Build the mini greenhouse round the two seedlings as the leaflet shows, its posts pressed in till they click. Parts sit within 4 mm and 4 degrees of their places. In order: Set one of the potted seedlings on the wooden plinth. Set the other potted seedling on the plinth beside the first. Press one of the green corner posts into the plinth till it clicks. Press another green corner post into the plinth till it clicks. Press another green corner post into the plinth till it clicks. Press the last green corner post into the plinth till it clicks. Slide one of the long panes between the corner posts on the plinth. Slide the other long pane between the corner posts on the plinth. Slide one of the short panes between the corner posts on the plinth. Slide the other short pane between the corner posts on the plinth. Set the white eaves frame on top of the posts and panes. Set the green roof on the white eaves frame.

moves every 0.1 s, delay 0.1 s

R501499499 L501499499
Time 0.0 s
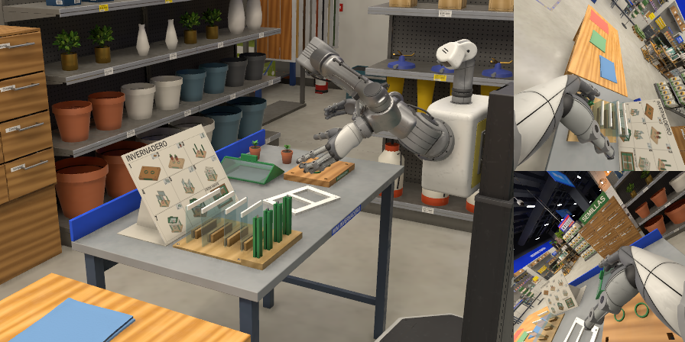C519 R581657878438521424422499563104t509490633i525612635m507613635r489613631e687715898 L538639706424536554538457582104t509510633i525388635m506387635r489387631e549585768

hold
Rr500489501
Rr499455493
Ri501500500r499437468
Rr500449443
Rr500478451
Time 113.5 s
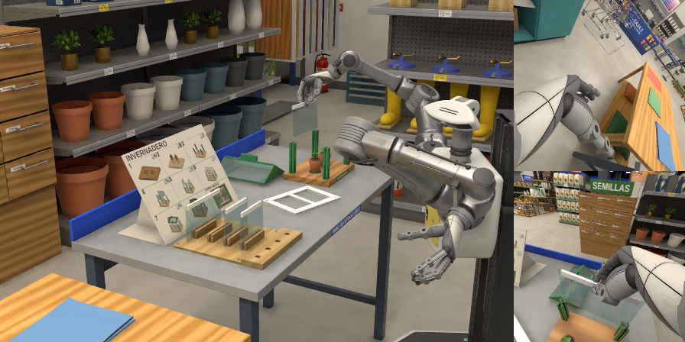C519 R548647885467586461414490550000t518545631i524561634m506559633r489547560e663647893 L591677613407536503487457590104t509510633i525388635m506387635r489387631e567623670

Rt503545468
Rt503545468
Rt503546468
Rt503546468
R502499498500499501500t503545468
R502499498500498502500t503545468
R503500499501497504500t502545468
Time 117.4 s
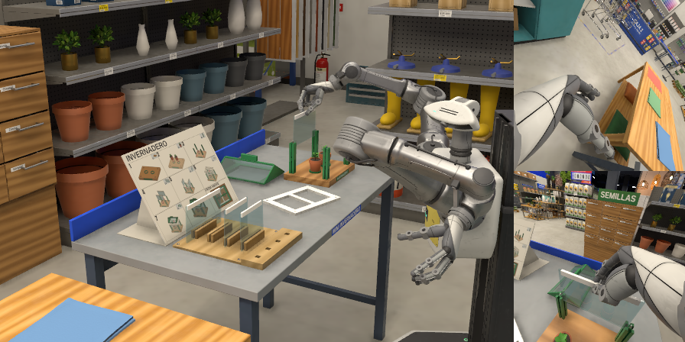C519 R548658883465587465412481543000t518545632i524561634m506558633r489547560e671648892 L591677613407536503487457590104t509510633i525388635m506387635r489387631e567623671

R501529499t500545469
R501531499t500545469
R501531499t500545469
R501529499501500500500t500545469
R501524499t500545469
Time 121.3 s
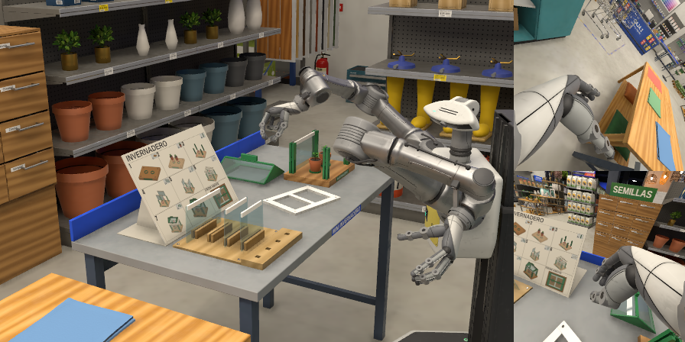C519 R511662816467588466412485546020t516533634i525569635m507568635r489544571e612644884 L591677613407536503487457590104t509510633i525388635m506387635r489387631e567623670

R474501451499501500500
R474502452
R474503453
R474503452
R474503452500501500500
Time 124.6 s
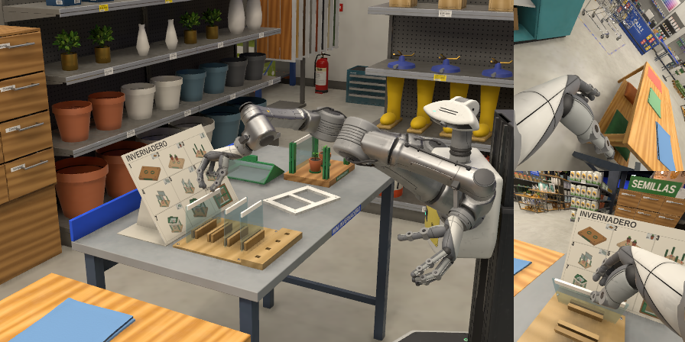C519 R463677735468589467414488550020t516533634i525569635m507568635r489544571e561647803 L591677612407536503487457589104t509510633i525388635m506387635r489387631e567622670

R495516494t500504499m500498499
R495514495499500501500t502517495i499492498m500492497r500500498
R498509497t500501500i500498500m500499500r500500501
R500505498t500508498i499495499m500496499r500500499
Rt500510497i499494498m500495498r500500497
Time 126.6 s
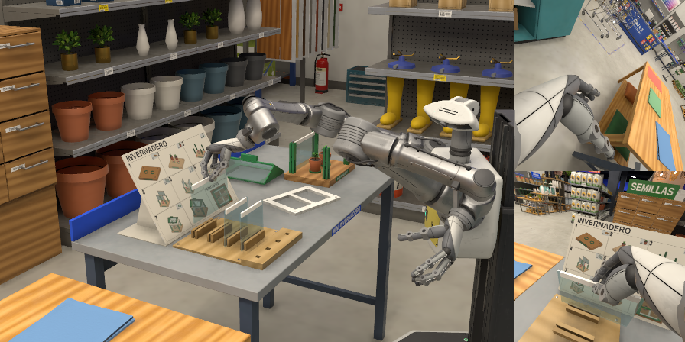C519 R466670739467588466414487549000t518546631i525561634m506560633r489546561e562644807 L591677612407536504487457589104t509510633i525388635m506387635r489387631e567622670

R533481538t507546467
R535483540500499500500t506546467
R536484541t506545467
R536486541499499500500t506545467
R535487540t506545467m499475485
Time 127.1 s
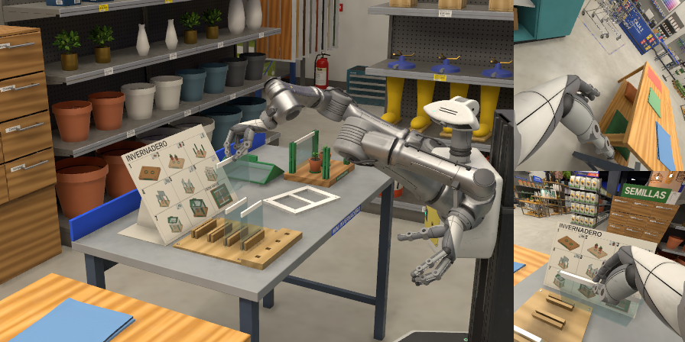C519 R484661759466587465414486548000t518546631i525561634m506560633r489546560e571636834 L591677612407536504487457589104t509510633i525388635m506387635r489387631e567622670

R535487541t506545467
R536488541500499500500t506545467
R536489541t506546467
R536489541t506545467
R536489541t506545467m499475484
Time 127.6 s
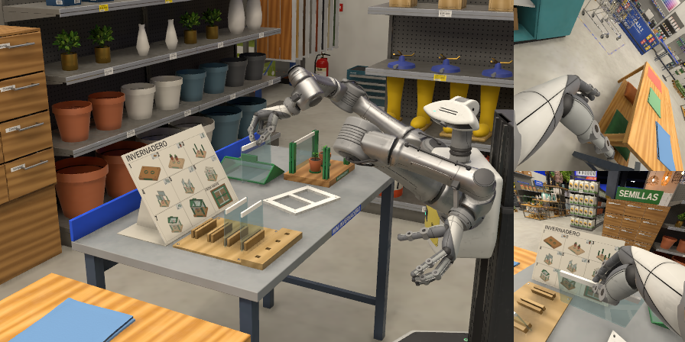C519 R503654781465586464413485548000t518546631i525561634m506560634r489546560e586634858 L591677612407536504487457589104t509510633i525388635m506387635r489387631e567622670

R536489541500499500500t506545467
R536490541t506545467
R536490541500499500500t506545467
R536491541t506545467
R536491541500499500500t506545467
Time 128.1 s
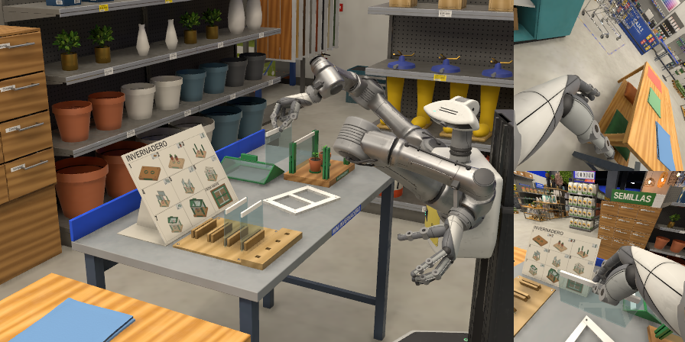C519 R522649803464586463413484547000t518546631i525561634m506559634r489546560e607636877 L591677612407536504487457589104t509510633i525388635m506387635r489387631e567622670

R536491541t505545467
R536491540500499500500t505545467
R536492540t505545467
R536492541500499500500t505545467
R536493541t505545467
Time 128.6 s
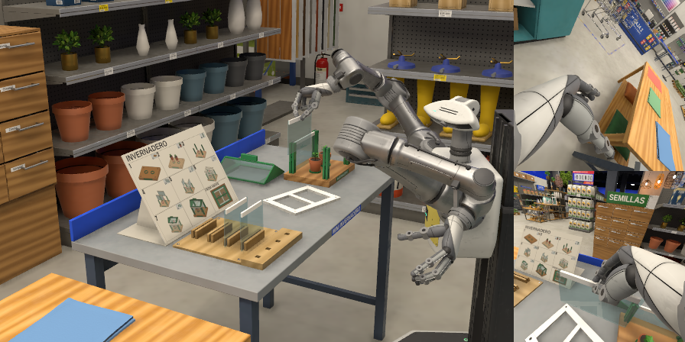C519 R544645827464585463413483546000t518546631i525561634m506559634r489546560e639642891 L591677612407536504487457590104t509510633i525388635m506387635r489387631e567623670

R536493541t505545467
R536494540500499500500t505545467
R536494540500499501500t505545468e555512500
R536496540t505545468e552514498
R536497540t505545468
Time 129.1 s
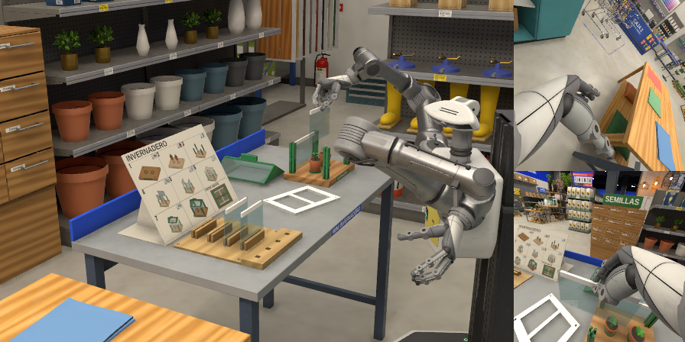C519 R561642847463585462412482545000t518546631i525561634m506559634r489546560e665647893 L591677613407536503487457590104t509510633i525388635m506387635r489387631e567623670

R535502538499499500500t505545468
R532506535t505545468
R525509528t504545468m498475483
R518510519500500500500t504545468
R510508510t504545468
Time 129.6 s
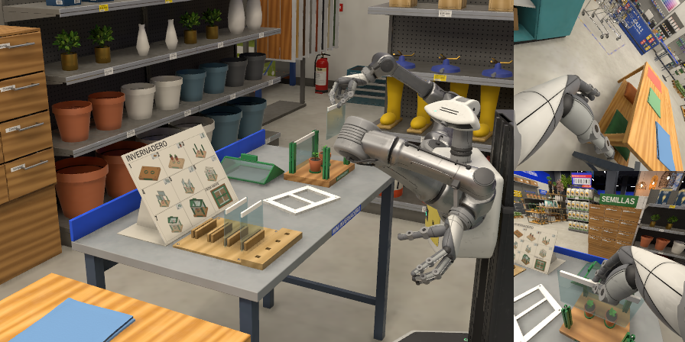C519 R578646866463584461412482544000t518546631i525561634m507559634r489546560e691655888 L592677613407536503487457590104t509510633i525388635m506387635r489387631e567623671

R505505504t504545468i495472484
R502502501501500500500t504545468
Rt504545468
Rt504545468
Rt504545468
Rt504545468
Rt504545468
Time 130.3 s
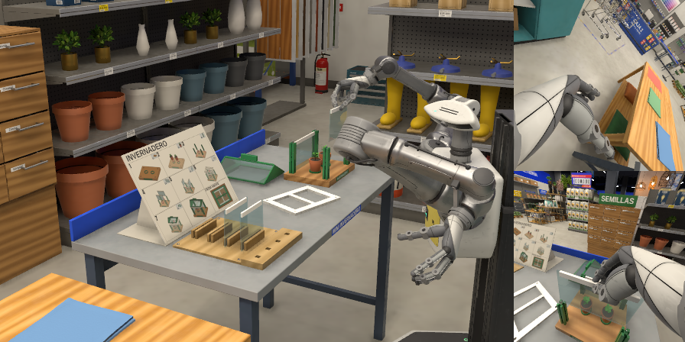C519 R579648867463584461412481544000t518545631i525561634m507560634r489546560e693656887 L591677613407536503487457590104t509510633i525388635m506387635r489387631e567623671

Rt504545468
Rt504545468
R502499498t504545468
R502499496t504545469
Rt504545469
Rt504545469
Rt504544469
Rt504544469
R501499499500501500500t504544469
R501500498500504500500t504544469
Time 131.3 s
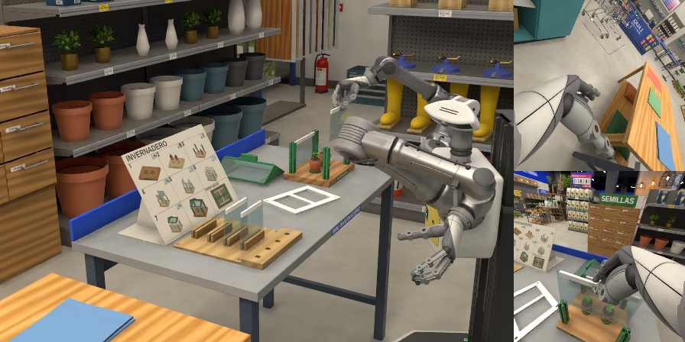C519 R579648867463584461412481544000t518545631i525561634m507560634r489546560e693656887 L591677613407536503487457590104t509510633i525388635m506387635r489387631e567623671

R501502498501506500500t504544469
R501503498501505500500t504544469
R501504498t504544469
R501504499500500500500t504544469e500504501
R501503500t504544469
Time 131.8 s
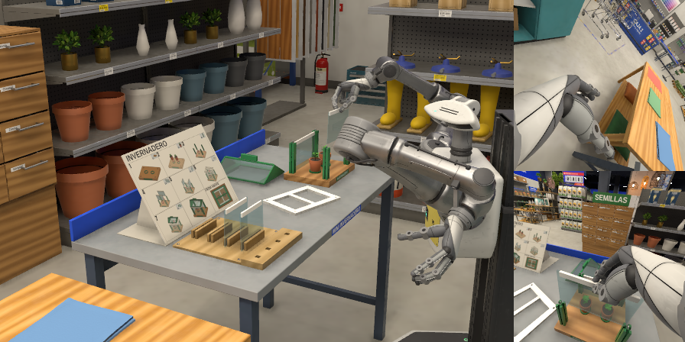C519 R579650866461585465415481550000t518545631i525561634m507560634r489546560e694656886 L591677613407536503487457590104t509510633i525388635m506387635r489387631e567623671

R501503500t504544469
R502503499t503544469
R502501500t503544469
R502500500501500500500t503544469
R501500499502500499500t503544469
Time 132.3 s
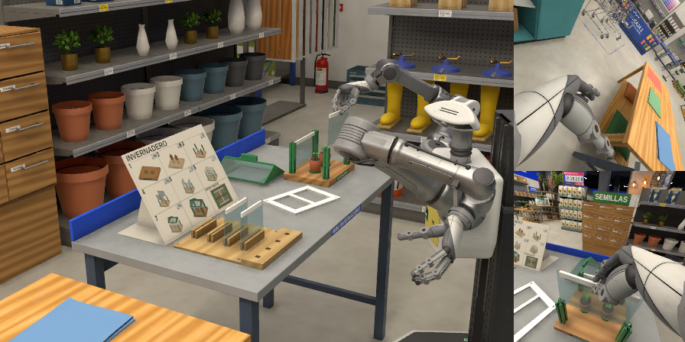C519 R579652867461585464415481550000t518545631i525561634m507560634r489546560e695657886 L591677613407536503487457590104t509510633i525388635m506387635r489387631e567623671

R499501497503500498500t503544469
R499501496t503544469
R499501496502500499500t503544469
R500502497t503544469
R501503498t503544469
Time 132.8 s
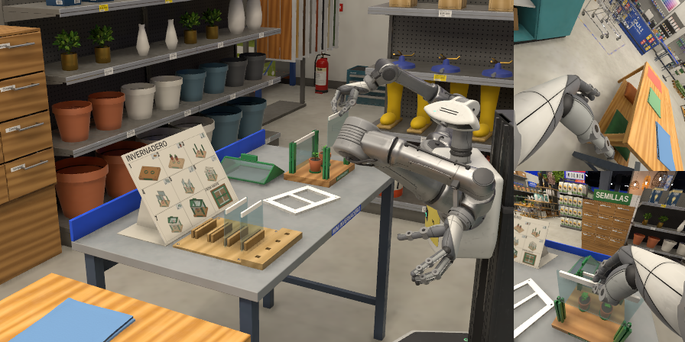C519 R579653866463587468415482549000t518545631i525561634m507560634r489546560e694656887 L591677613407536503487457590104t509510633i525388635m506387635r489387631e567623671

Rt503544469
R501500499t503544470
Rt503544470
Rt503544470m497474482
R501499499t503544470
R501503499t503544470
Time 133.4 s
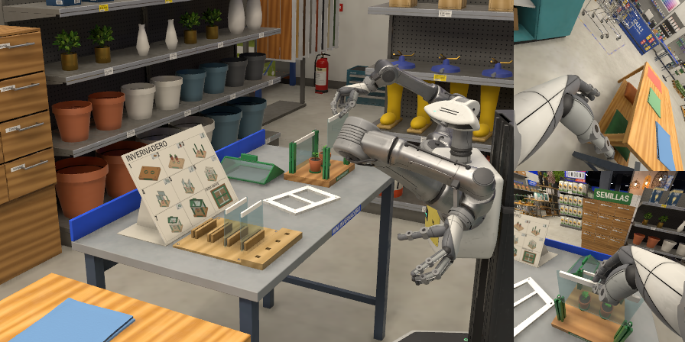C519 R579654865463587468415482549000t518545631i525561634m507559634r489546560e694656887 L591677613407536503487457590104t509510633i525388635m506387635r489387631e567623671

R501509499t503544470
R501518499t503544470
R501526499501500500500t503544470
R502530500t503544470
R502532500t503544470
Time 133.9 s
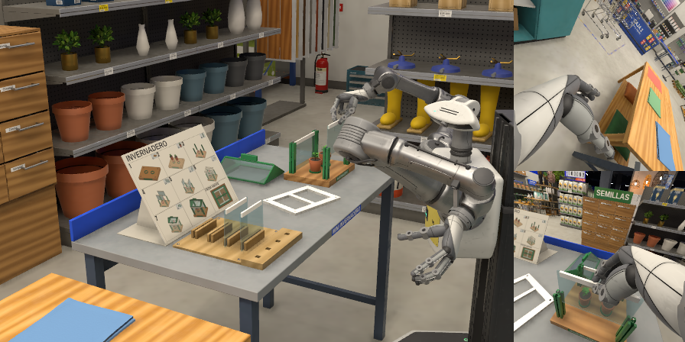C519 R578662865463587468415481549000t518545631i525561634m507559634r489546560e697657885 L591677613407536503487457590104t509510633i525388635m506387635r489387631e567623671

R501531499t503544470e509507497
R501528499t503544470e506507498
R501522499t503544470
R501516499t503544470
R501509499t503544470
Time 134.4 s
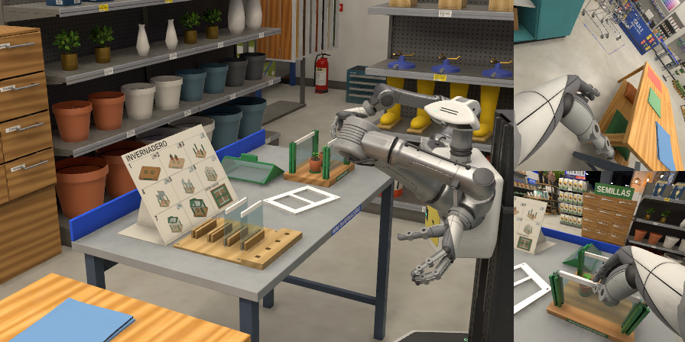C519 R579678865463587468415481549000t518545631i525561634m507559634r489546560e702660883 L591677613407536503487457590104t509510633i525388635m506387635r489387631e567623671

R501504499t503544470
R501501500t503544470
Rt503544471
Rt502543471
Rt502544471
Rt502544470
Rt502544470
R501500499t501533482i496479490m498481488
Rt500510496i499494498m499494497
Rt500499500i500501500m499500500
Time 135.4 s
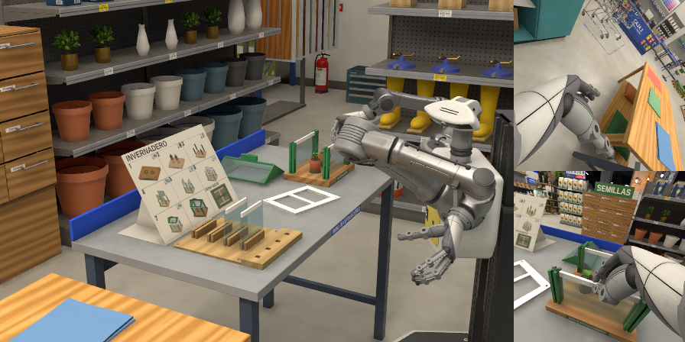C519 R579681866463587469415481549000t518545632i525561634m507559634r489546560e703660882 L591677613407536503487457590104t509510633i525388635m506387635r489387631e567623671

Rm500501500
Ri500501500
Rt500500499m501500500
R501498499t500498500i500503500m500503500
R503495501t499491501i500507500m500507500r500498504
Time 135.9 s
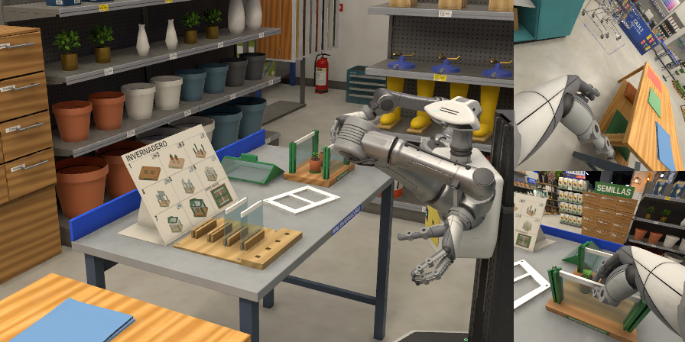C519 R579682866463587469415481549004t517542632i525564635m507562634r489546560e703660882 L591677613407536503487457590104t509510633i525388635m506387635r489387631e567623671

R504490502t498490502i500507500m500507500r500499506
R505482501t499493502i500504501m500504501r500499506
R504476497i500500501r500499506
R497472487r500499505
R490472475500500499500i500498500
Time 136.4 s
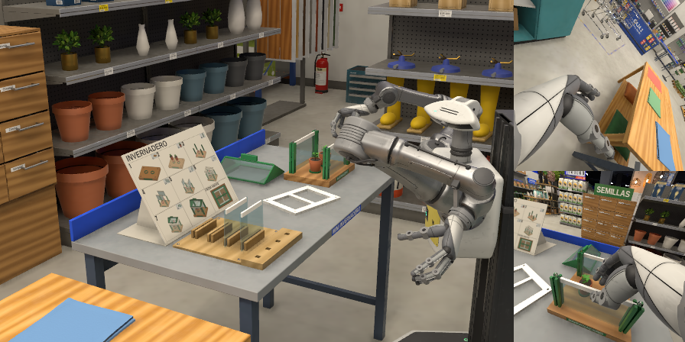C519 R580673865463587469415481549021t516533634i525570636m507569635r489544569e703660882 L592677613407536503487457590104t509510633i525388635m506387635r489387631e567623671

R483477463e464484515
R478483456499500499500
R476488453
R476492451r500499501
R476493450500500499500
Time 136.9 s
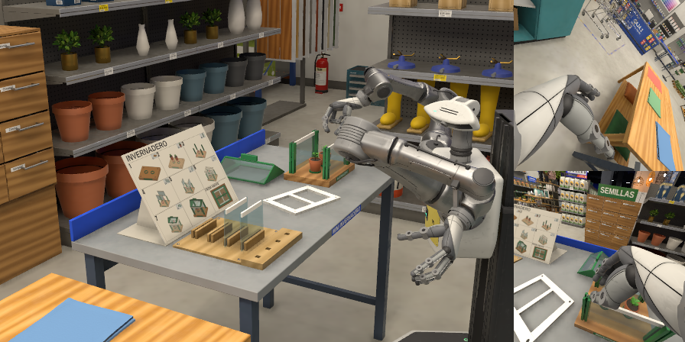C519 R568663841464588468414483549020t516533634i525568636m507569635r489544571e677649891 L591677613407536503487457590104t509510633i525388635m506387635r489387631e567623671

R475495450
R475497450
R475498449499500500500
R475498449e426486487
R475499450499500499500
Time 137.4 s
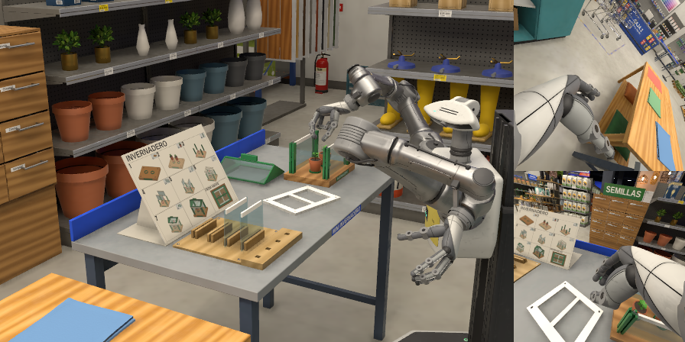C519 R555662817466588467414485549020t516533634i525568636m507569635r489543572e644644892 L591677613407536503487457590104t509510633i525388635m506387635r489387631e567623671

R476499450
R476500451
R476501451500500500500
R476502451
R475502451499500500500e452490460
